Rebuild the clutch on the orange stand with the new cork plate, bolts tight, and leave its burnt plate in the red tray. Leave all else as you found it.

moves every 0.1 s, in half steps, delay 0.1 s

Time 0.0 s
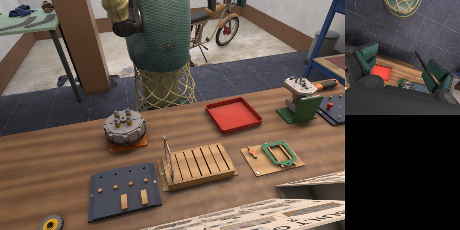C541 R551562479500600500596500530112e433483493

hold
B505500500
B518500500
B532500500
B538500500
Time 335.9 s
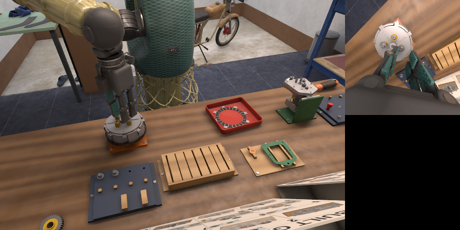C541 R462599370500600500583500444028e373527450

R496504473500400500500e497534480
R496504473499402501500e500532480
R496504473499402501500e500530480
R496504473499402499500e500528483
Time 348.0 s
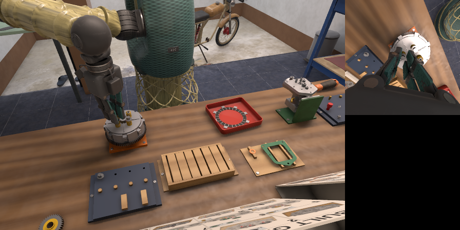C541 R454602373500600500553500584015e360544448

R500500500499398499500e494522494
R500500500500398500500
R501500501500398500500e494520494
R504498501500400500500
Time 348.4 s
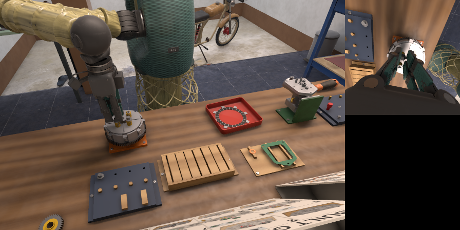C541 R454602373500600500480500598015e359548447

R501500501500400500500
R501498501500398500500e497518494
R501500501500398500500
R500506500500404500500
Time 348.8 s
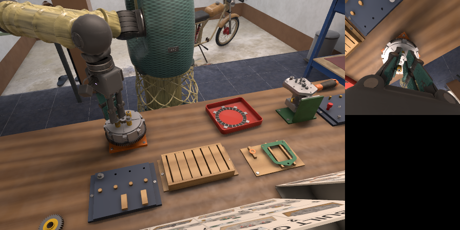C541 R454602373500600500417500556015e358551446

R500510500499412499500e496518496
R501512501500432500500e496518496
R500508500500466500500e497512497
R503500500500492500485e499504499
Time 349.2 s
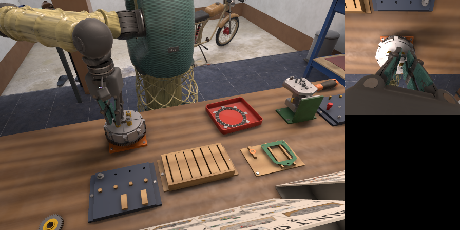C541 R454605373499600500400499503015e358555445

R501498501
hold
hold
hold
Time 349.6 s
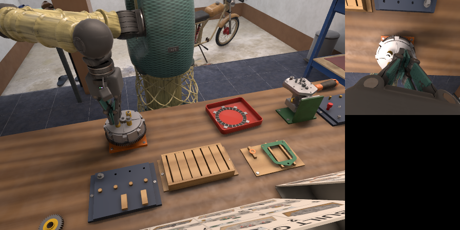C541 R454604373500600500400500502001e358555445

R500500500500500500500
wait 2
R501500501500516500500
R501500501500536500500
R501500501500554500500
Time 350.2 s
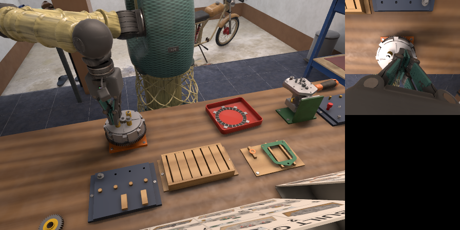C541 R454604373500600500401500510001e358555445

R500500500500570500500e503490503
R500500500500588500500
R500500500500600500500e503488503
R501500501501602501500
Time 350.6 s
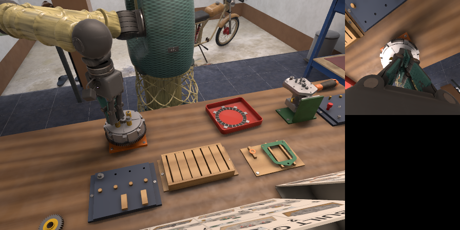C541 R454604373500600500422500563001e358553446

R501500501501604501500e504484504
R501500501500604500500
R500500500500604500500e503484506
R500500500501606501500e504484504
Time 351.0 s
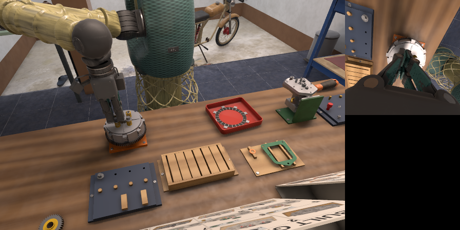C541 R454604373501600500490500599001e359549447

R500500500501606501500e506484503
R501500501500606503500
R501500501500604503500e506482506
R500500500501604501500
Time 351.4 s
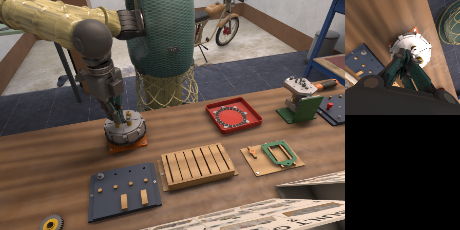C541 R454604373500600500564500577000e360545448

R500500500500606500500e506482506
R501500501500604500500
R500500500501604501500e507478507
R500500500501604501500
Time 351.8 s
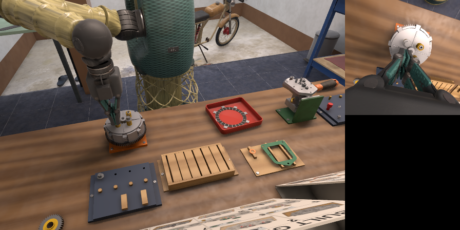C541 R454605373500600500600500509000e361541449

R500500500500606500500e508476509
R500500503500606500500
R500500500501606501500e510476507
R501500501501606501500
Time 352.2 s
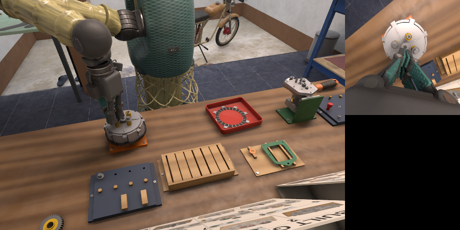C541 R454605373501600500576499435000e363535451

R501500501501604501500e513472510
R500500503501604501500
R500500500501604501500e516470510
R500500500500594500500
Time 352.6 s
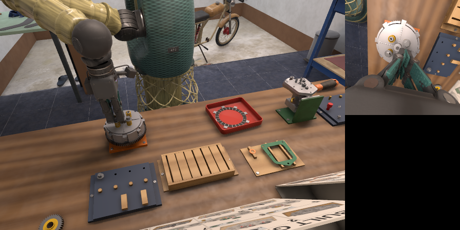C541 R454605373500600500507500400000e366529453

R500500500499580501500e514476509
R501500501500562503500
R500500500501544501500
R499500501500522500500
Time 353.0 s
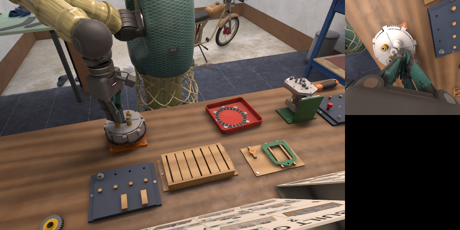C541 R454605373500600500454500411000e369524455

R500500503500506500510
R500500500501500501509
R500500500501500501500
hold
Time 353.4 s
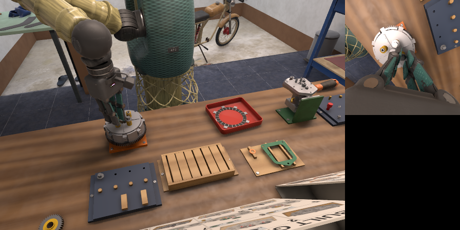C541 R454605373500600500448500414015e370523456

R501498501500494500500
R501490501500466500500e490512496
R501484501500434500500e483522494
R500488500499412499500e482530490
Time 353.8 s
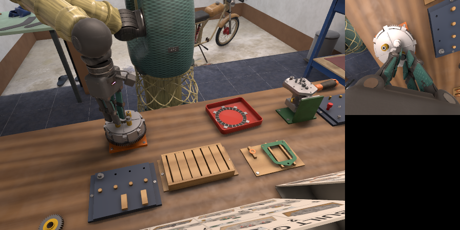C541 R454603373500600500464500407015e369523455

R500496500499400499500e482532490
R501500501500394500500e484532487
R503500500500392500500
R501500501500394500500e487530490
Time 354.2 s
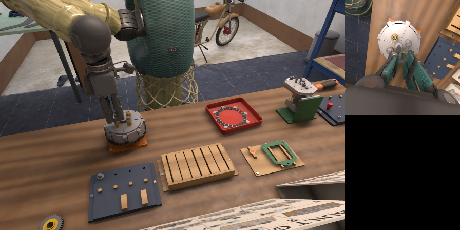C541 R454602373500600500538500407015e365530453

R501500501500394500500
R500500500500394500500e487530490
R501498499499394499500
R501500501500394500500e489528491
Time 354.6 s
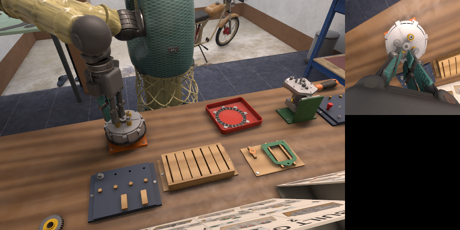C541 R454602373500600500593500462015e363536451

R501500501500394500500
R501500501500392500500e492526491
R501498501499394499500
R501500501499394499500e493522493
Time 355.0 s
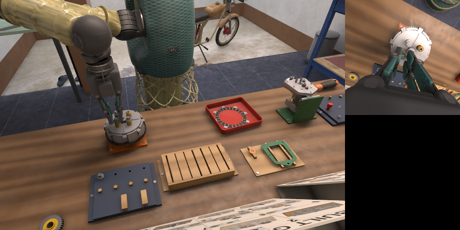C541 R454602373500600500591500541015e361542449

R501500501500396500500
R500500500500398500500e497520492
R501498499500400500500
R500500500500398500500e496520493
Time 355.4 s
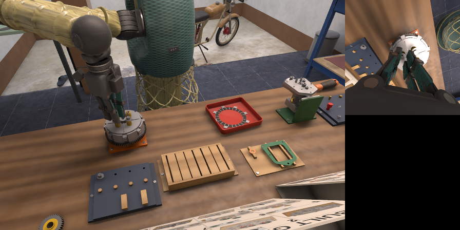C541 R454602373500600500536500593015e359546448

R501500501500398500500
R501500501500398500500e496518496
R501500501499400499500
R501500501499400499500e496518496
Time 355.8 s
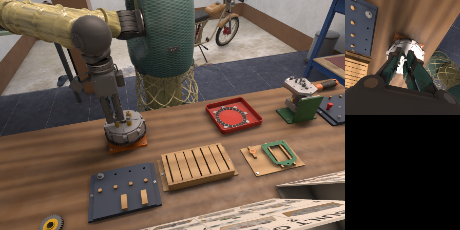C541 R454603373500600500461500592015e359550446

R501498501500398500500
R503500500500398500500e499518493
R503502500500402500500
R500512500500410500500
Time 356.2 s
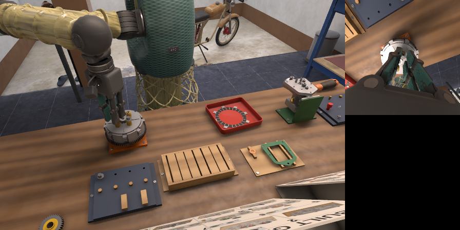C541 R455603373500600500408500540015e358553445

R500514500500434500500
R501508501500468500500e496512499
R501500501500492500485
hold
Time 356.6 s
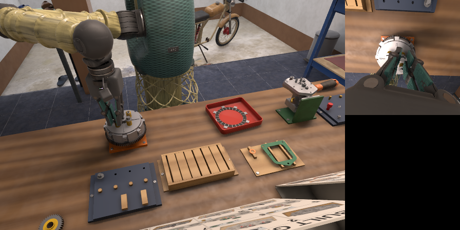C541 R454605373500600500400500502015e358555445

hold
hold
hold
hold
R501498501500516500500
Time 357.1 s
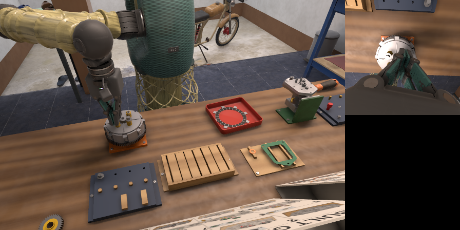C541 R454605373500600500400500502001e358556444

R501498501500534500500
R501498501500554500500
R501498501500572500500e500494503
R501498501500588500500
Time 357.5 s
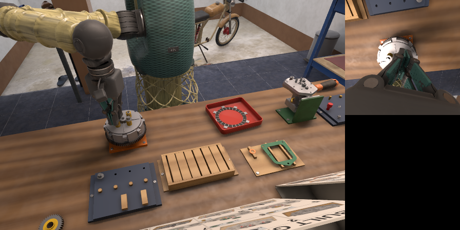C541 R454605373500600500403500525001e358554445

R501498501500598500500e501488504
R501498501499604501500
R501498501501604501500e504482504
R501498501501604501500e503488503
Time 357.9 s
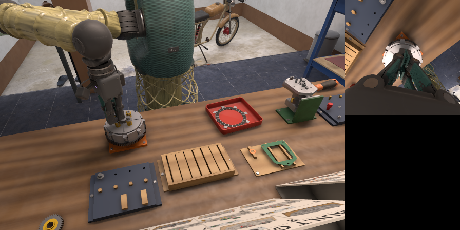C541 R454605373500600500444500583001e358552446

R501498501500604500500
R501498501500606500500e503482506
R501498501501606501500
R500498500501606501500e507482504
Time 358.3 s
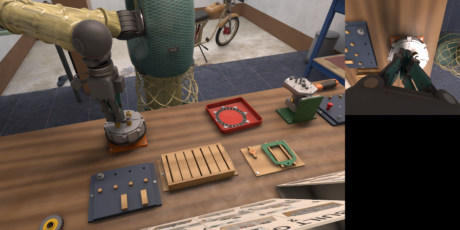C541 R454605373501600500519500598001e359548447

R501498501501606501500
R500500500501604501500e506482506
R501498501500604503500
R501498501500604503500e506480506
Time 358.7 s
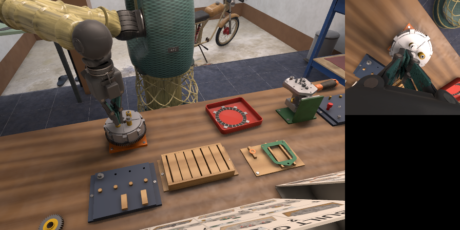C541 R454605373500600500584500555000e360544448

R501498501500606500500
R499500501500604500500e506478508
R499500501501604501500
R501500501501606501500e510478507
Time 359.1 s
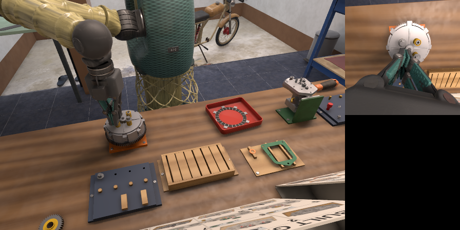C541 R454605373500600500598500479000e361539450

R501500501501606501500
R501500501500604500500e510476507
R501500501500606500500
R499500501500604500500e513472510
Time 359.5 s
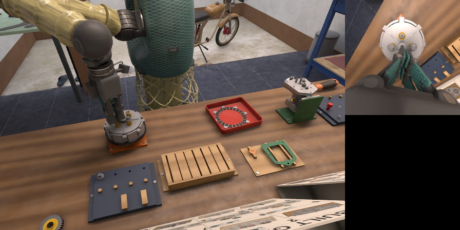C541 R454605373500600500554500416000e364534452

R499500501501604501500
R500500500501594501500e516472507
R501500501501580501500
R501500501500562500500e511482506
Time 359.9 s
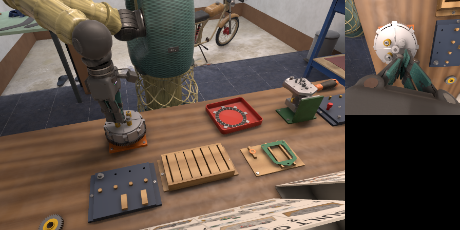C541 R454605373500600500481500402000e367527454

R501500501500544500500
R499500501501524501500
R499500501501508501510
R500498500500500500509
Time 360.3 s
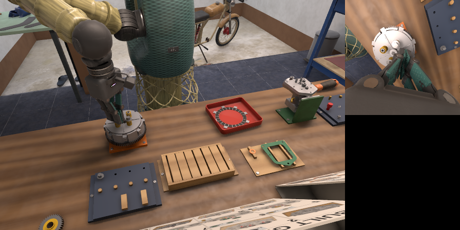C541 R454605373500600500449500414000e369524455

hold
R501500501
R501498501499494501500
R501490501499466501500e493512496
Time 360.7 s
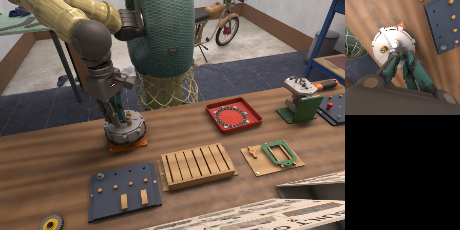C541 R454605373500600500448500414015e368524455

R501482501500434500500e487522493
R500488500501412499500e484528490
R500496500500400500500e486530489
R501500501500394500500
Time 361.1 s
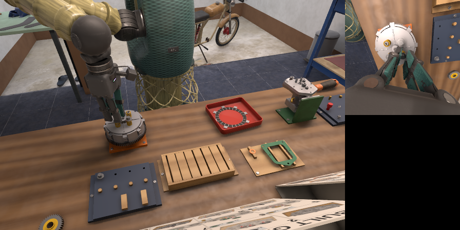C541 R454602373500600500489500401015e366528454

R501500501500394500500e486532489
R500500500500394500500
R500500500500394500500e489530489
R503500500499394499500
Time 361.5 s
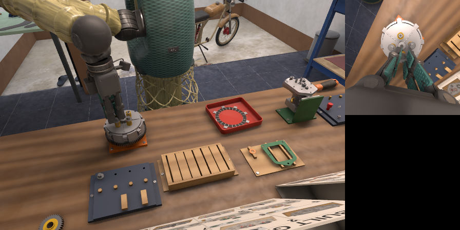C541 R454603373500600500564500423015e363534452

R501500501500392500500e490528490
R501500501500394500500
R503500500500394500500e492524491
R501498501500394500500
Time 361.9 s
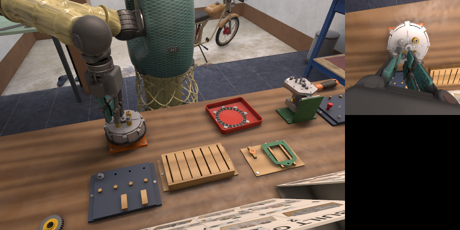C541 R454603373500600500600500492015e361540450

R500500500500394500500e493522493
R501500501500394500500
R501500501500398500500e494522494
R501498501499398499500
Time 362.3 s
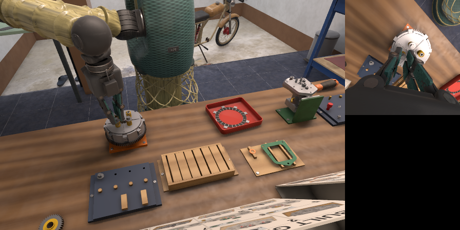C541 R454603373500600500575500566015e360544448

R500498500499398499500e494520494
R500498500500398500500
R503502500500398500500e499518493
R503500500500400500500
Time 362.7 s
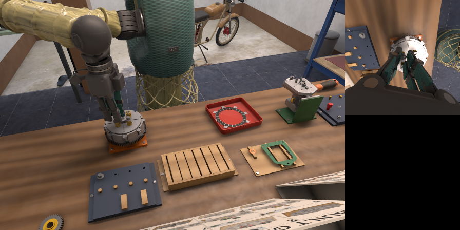C541 R454603373500600500508500600015e359548447

R501500501500398500500e497518494
R501498501500398500500
R501500501500398500500e497518494
R501498501500400500500
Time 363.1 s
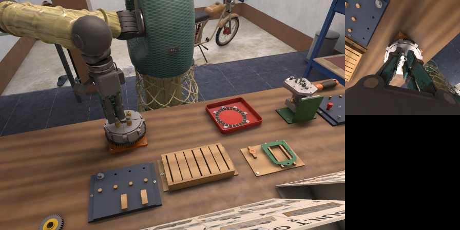C541 R454603373500600500437500577015e358552446

R500504500500404500500
R500512500500410500500e496518496
R501514501500434500500e496518496
R501508501500468500500e496510499
